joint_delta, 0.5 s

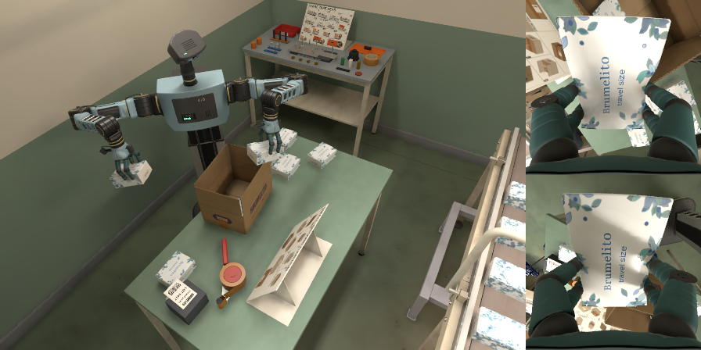R joints 115 80 -93 120 -76 95 59, 411 -298 350, 16 12 -98, -95 29 -12, 71, tips 18 -41 131, 19 46 131, -19 46 131, -19 -45 131. L joints 108 79 -85 120 -77 96 -121, 412 298 351, 17 -12 -98, -95 -28 -13, 69, tips 18 41 131, 19 -44 131, -19 -44 131, -19 43 131. Torso joints 803. Base. Camera 1532 108 1338, -69 9 -72, 19 98 -6

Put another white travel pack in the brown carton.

R500500500499500501499485t500503500i500494500m500495501r500504500 L517466497501509504551485t500496500i500505500m500506500r500495500 B500500500
